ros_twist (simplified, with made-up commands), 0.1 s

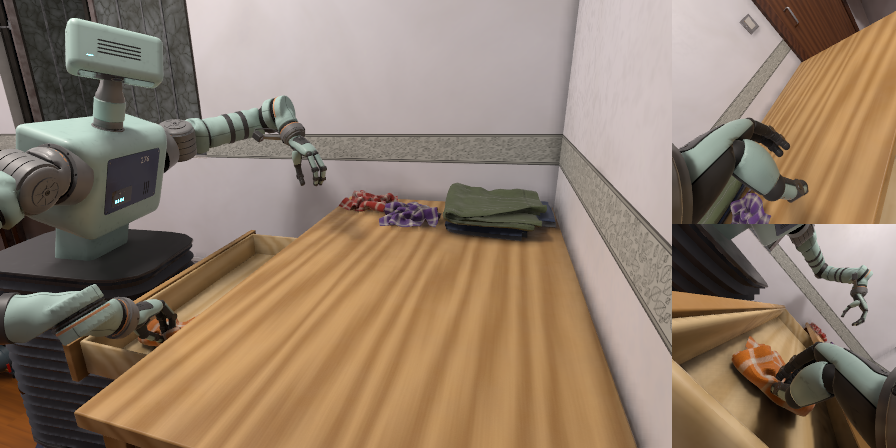R 358 -271 721, 5 32 -95, 14 94 33, 0, tips 15 37 102, 17 51 105, 3 48 105. L 550 117 933, 11 -8 -99, -83 54 -14, 44, tips 12 -11 104, 18 -67 105, 3 -68 105. Base. Camera 843 -876 1160, -22 93 -31, 98 21 -4

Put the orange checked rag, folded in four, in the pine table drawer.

right_twist: {linear: {x: -0.005, y: -0.042, z: -0.028}, angular: {x: 0.06, y: -0.04, z: 0.00}}
right_gripper: {position: 0.000}
right_thumb: {thumb_x: 0.000, thumb_y: 0.000, thumb_z: 0.000}
right_index: {index_x: 0.000, index_y: 0.000, index_z: 0.000}
right_middle: {middle_x: 0.000, middle_y: 0.000, middle_z: 0.000}
left_twist: {linear: {x: 0.000, y: 0.000, z: 0.000}, angular: {x: 0.00, y: 0.00, z: 0.00}}
left_gripper: {position: 0.044}
left_thumb: {thumb_x: 0.000, thumb_y: 0.000, thumb_z: 0.000}
left_index: {index_x: 0.000, index_y: 0.000, index_z: 0.000}
left_middle: {middle_x: 0.000, middle_y: 0.000, middle_z: 0.000}
cmd_vel: {linear: {x: 0.000, y: 0.000}, angular: {z: 0.00}}
